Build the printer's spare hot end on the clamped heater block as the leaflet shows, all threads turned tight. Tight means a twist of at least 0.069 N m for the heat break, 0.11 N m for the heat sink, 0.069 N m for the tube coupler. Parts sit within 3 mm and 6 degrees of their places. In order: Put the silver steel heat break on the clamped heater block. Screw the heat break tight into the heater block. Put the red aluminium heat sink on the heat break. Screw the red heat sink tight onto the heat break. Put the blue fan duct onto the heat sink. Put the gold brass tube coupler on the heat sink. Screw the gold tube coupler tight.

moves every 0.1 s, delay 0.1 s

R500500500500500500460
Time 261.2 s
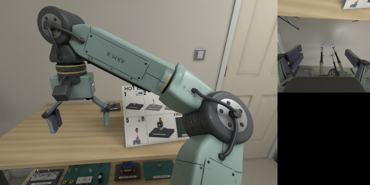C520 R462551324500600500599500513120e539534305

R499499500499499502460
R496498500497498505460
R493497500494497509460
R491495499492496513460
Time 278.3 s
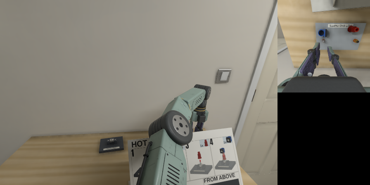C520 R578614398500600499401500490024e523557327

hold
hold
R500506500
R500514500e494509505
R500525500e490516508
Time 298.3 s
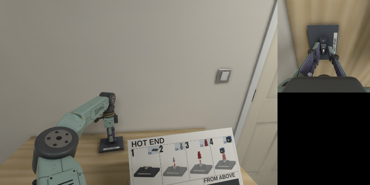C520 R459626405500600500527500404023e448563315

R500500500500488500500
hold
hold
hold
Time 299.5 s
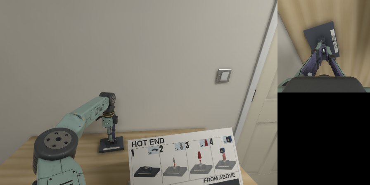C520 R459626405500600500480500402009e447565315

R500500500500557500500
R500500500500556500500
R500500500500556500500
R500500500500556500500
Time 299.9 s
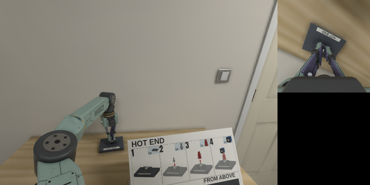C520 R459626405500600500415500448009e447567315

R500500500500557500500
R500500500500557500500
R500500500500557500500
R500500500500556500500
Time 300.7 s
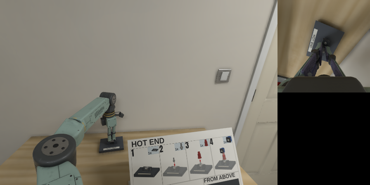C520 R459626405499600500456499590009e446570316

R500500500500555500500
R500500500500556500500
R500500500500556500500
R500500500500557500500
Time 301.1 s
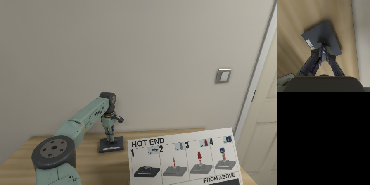C520 R459626405500600501538500593009e445572316

R500500500500556501500
R500500500500553501500
R500500500500543500500
R500500500500529500500
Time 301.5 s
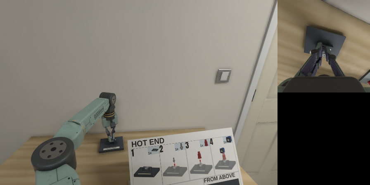C520 R459626405500600501594500535009e445573316

R500500500500517500500
R500500500500509500514
R500500500500504500500
R500500500500502500500
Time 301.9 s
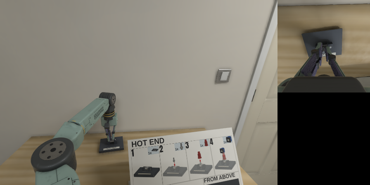C520 R459626405500600501600500505010e445573316

hold
hold
hold
hold
R500500500500478500500
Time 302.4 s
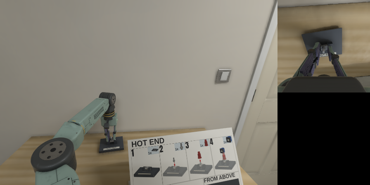C520 R459626405500600501600500503024e445573316

R500500500500455500500
R500500501500446500500
R500500501500446500500
R500500500500446500500
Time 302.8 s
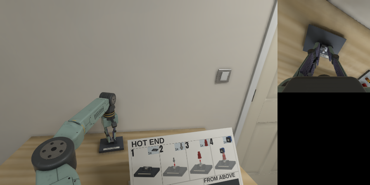C520 R459626405500600500579500561023e445573316

R500500500500445500500
R499500500500446500500
R500500500500446500500
R500500500500445500500
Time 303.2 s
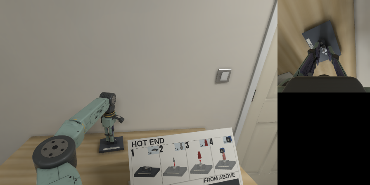C520 R459626405499600500511500599023e446571316

R500500500500446500500
R499500500500446500500
R499500500500447500500
R500499500500446500500
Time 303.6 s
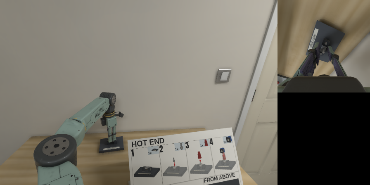C520 R459626405499600499436500577023e446570316

R500499500500445500500
R500500499500446500500
R500501499500446500500
R500500499500446500500
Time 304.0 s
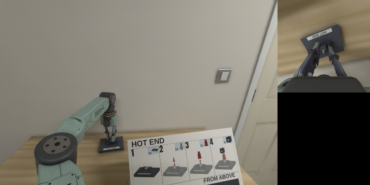C520 R459626405500600499400500507023e447569316

R500500500500447500500
R500500500500446500500
R500500500500446500500
R501499500500446500500
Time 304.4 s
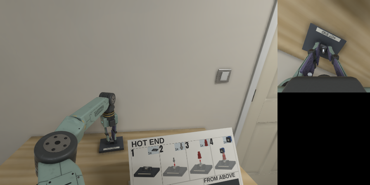C520 R459626405500600499426500433023e447567316

R501500499500446500500
R500500499500446500500
R500500500500446500500
R500500501500446500500e503492499
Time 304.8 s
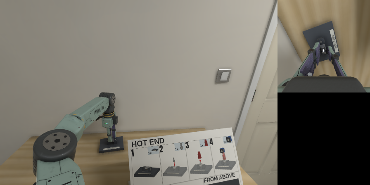C520 R459626405501600500497500400023e447565315

R501500500500451500477
R500500500500469500500
R500500500500488500500
hold
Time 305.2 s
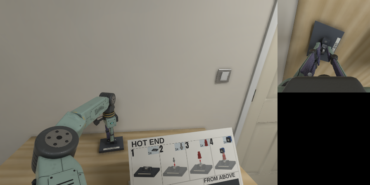C520 R459626405501600500552500415015e448563315

hold
hold
hold
R500500500500523500500
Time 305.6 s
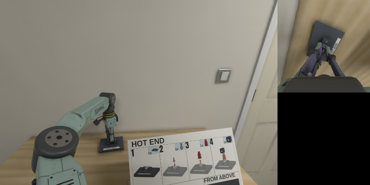C520 R459626405500600500553500415010e448563315

R500500500500546500500
R500500500500554500500
R500499500500557500500
R500500500500557500500
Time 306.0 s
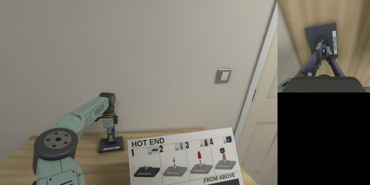C520 R459626405500600500491500400009e447564315

R500500500500556500500
R500500500500557500500
R500500500500556500500
R500500500500555500500
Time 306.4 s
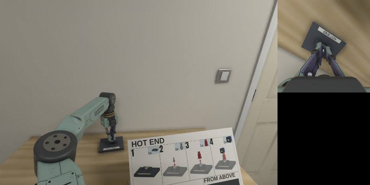C520 R459626405500600500420500440009e447567315

R500499500500555500500
R500499500500556500500
R500500500500556500500
R500500500500555500500
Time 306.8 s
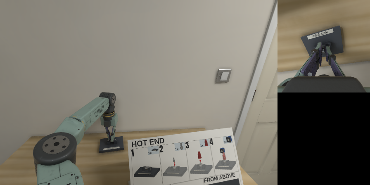C520 R459626405500600500402500519009e446569316

R500500500500556500500
R500500500500556500500
R500499500500556500500
R500499500500555500500
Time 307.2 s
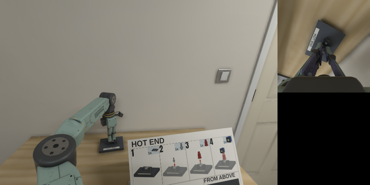C520 R459626405500600500448500585009e446570316

R500500500500556500500
R500500500500556500500
R500500500500556500500
R500500500500556500500
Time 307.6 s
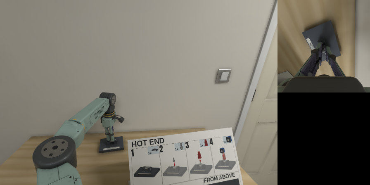C520 R459626405500600500527500596009e446572316

R500499500500557500500
R500499500501556500500
R500499500501554500500
R500499500500544500500
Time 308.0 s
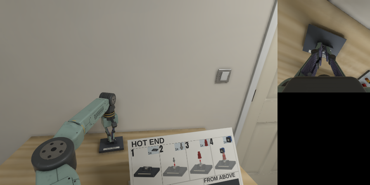C520 R459626405500600501590500544009e445573316

R500499500500530500500
R500499500500518500500
R500499500500510500514
hold
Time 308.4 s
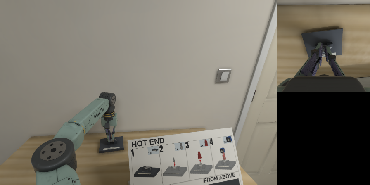C520 R459626405500600500600500506009e445573316

R500499500500502500500
hold
hold
hold
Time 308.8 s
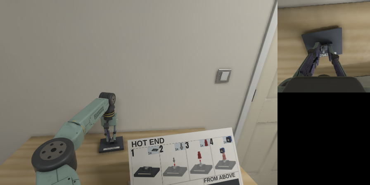C520 R459626405500600500600500502024e445573316

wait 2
R500501500500477500500
R500501500500455500500
R500500500500447500500
R500499500500446500500
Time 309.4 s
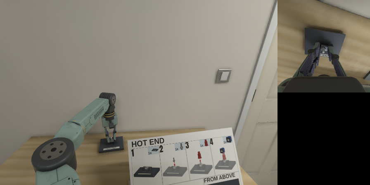C520 R459626405500600500590500544024e445573316

R500500501500447500500
R500500501500446500500
R499500500500446500500
R499499500500445500500
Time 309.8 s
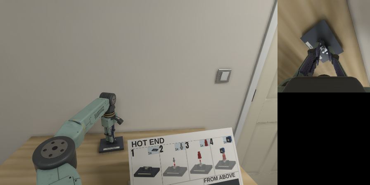C520 R459626405500600500532500595024e445572316

R500500500500446500500
R500500500500446500500
R499500500500446500500
R499500500500445500500
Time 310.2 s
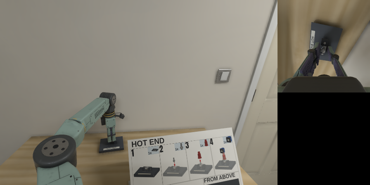C520 R459626405499600500453500588024e446571316

R500500499500447500500
R500500499500446500500
R500500500500447500500
R500500500500446500500
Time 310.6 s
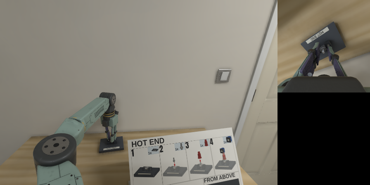C520 R459626405500600499404500528024e446570316

R500500500500445500500
R500500499500447500500
R500500499500446500500
R500500500500446500500
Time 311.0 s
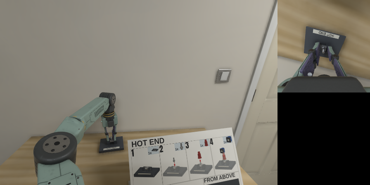C520 R459626405500600499413500450024e446568316

R501499500500446500500
R501500500500446500500
R500500500500445500500
R500500500500446500500
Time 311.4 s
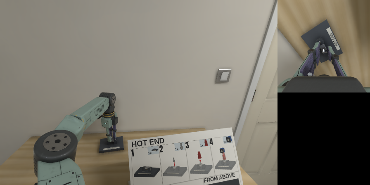C520 R459626405500600500476500403024e447566315

R501500500500446500500e502492498
R501500500500451500477
R500500500500468500500
R500500500500488500500
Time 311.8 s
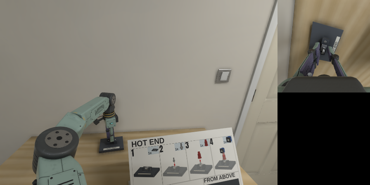C520 R459626405500600500548500412022e448563315

hold
hold
hold
hold
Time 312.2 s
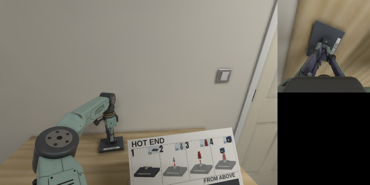C520 R459626405500600500552500415010e448563315

hold
R500499500500521499500
R500499500500541500500
R500499500500549500500
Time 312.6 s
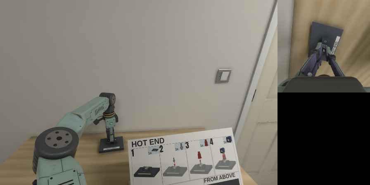C520 R459626405501600500534500406009e447564315

R500499500500551500500
R500499500500550500500
R500499500500550500500
R500499500500550500500
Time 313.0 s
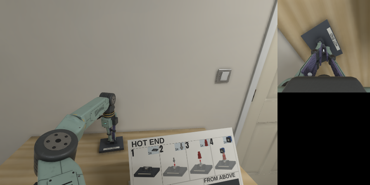C520 R459627405500600499461500408009e447566315

R500499500500551500500
R500499500500550500500
R500499500500550500500
R500499500500551500500
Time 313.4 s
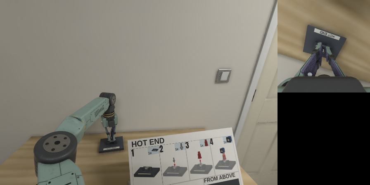C520 R459627405500600499408500460009e447567316

R500499500500550500500
R500499500500550500500
R500499500500550500500
R500499500500551500500
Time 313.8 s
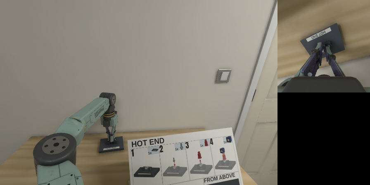C520 R459627405500600500405500533009e446569316

R500499500500551500500
R500499500500551500500
R500499500500551500500
R500499500500549500500
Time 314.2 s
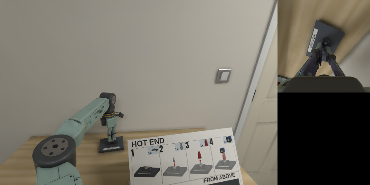C520 R459627405500600500453500589009e446571316

R500499500500548500500
R500499500500545500500
R500499500500543500500
R500499500500541501500
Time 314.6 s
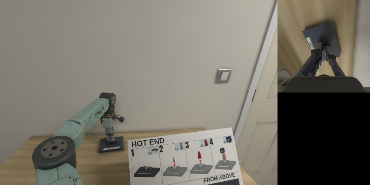C520 R459627405500600500520500598010e445572316

R500499500500540501500
R500499500500538500500
R500499500500537500500
R500500500500537500500
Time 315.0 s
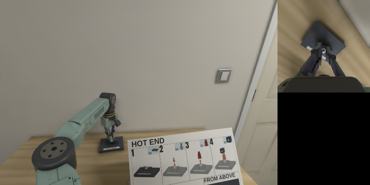C520 R459626405500600501570500571011e445572316

R500500500500533500500
R500500500500529500500
R500500500500524500500
R500500500500515500500
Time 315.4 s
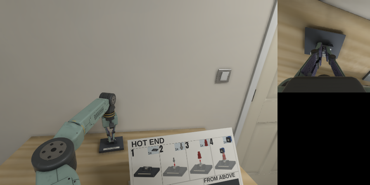C520 R459626405500600500595500532010e445573316

hold
hold
R500500500500501500513
R500500500500502500500
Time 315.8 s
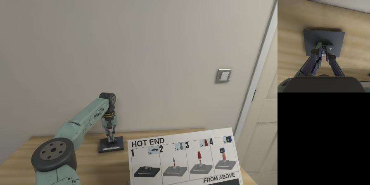C520 R459626405500600500597500525010e445573316

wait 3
R500500500
hold
hold
R500496500
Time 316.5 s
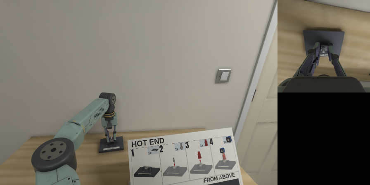C520 R459626405500600500597500523023e445573316

R500491500
R500484500
R500481500
R500483500
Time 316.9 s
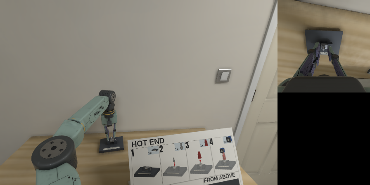C520 R459622405500600500597500523023e445572316

R500488500500496500517
R500495500500477500500
R500499500500457500500
R500500500500447500500
